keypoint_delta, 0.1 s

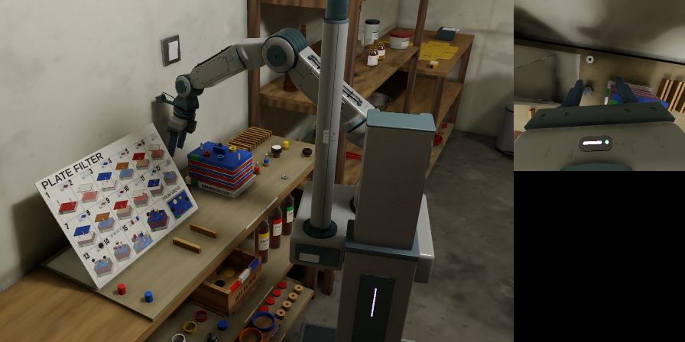R -265 675 1389, -27 96 2, 27 6 96, 60. Base. Camera 833, 0 48 88, 100 0 0

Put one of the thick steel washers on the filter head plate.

R477535495487495499482496500 B500500500
